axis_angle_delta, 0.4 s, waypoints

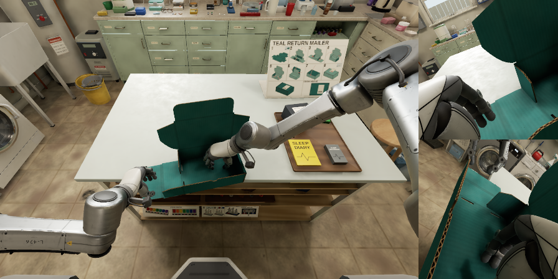R 515 -37 819, 6 -2 -100, 14 99 -1, 33, tips 14 26 134, 25 74 135, 6 76 135, -11 77 131. L 415 206 853, 20 -22 -96, -97 -20 -15, 39, tips 14 -23 134, 25 -79 136, 6 -79 136, -11 -79 131. Base. Head 0 50. Camera 128 1 1452, 64 0 -77, 0 -100 0

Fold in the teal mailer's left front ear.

right position: 0.0 -0.2 -1.1; rotation: -0.99 -0.11 -0.09 1.4; gripper: 4.2; thumb: 0.0 0.0 0.0; index: 0.1 1.6 0.3; middle: 0.0 -0.1 0.0; ring: 0.0 0.0 0.0
left position: -2.3 -4.9 0.0; rotation: 0.31 -0.95 0.00 3.1; gripper: 4.0; thumb: -0.1 0.1 0.0; index: 0.0 0.0 0.0; ring: 0.0 0.0 0.0
base: 0.0 0.0 0.0
